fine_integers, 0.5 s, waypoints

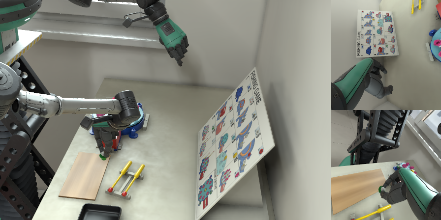R 330 -119 855, 0 1 -100, -68 74 1, 2, tips 15 33 124, 16 57 125, 7 44 68, -9 40 59, -21 39 54. L 481 259 997, 27 38 -88, -60 79 15, 25, tips 15 -19 124, 15 -74 126, 6 -44 74, -10 -40 66, -22 -39 60. Base. Camera 597 -1025 1549, -9 86 -51, 99 14 5
32955,-11928,85489,-11400,29271,94,249,1513,3319,12392,1622,5711,12515,674,4425,6792,-945,3961,5932,-2078,3914,5392,48084,25851,99651,-8250,25964,4035,2468,1484,-1925,12395,1528,-7434,12556,619,-4354,7428,-989,-3981,6609,-2161,-3884,5957,0,0,0

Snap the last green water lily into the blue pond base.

36934,2775,86489,-11376,29273,101,0,1599,4304,12117,1784,4732,12186,677,4431,6343,-994,4073,5716,-2081,4051,5190,48084,25851,99651,-8221,25877,4080,2465,1492,-1878,12396,1525,-7367,12552,617,-4364,7449,-998,-4009,6557,-2140,-3880,5961,-7,-1,-1
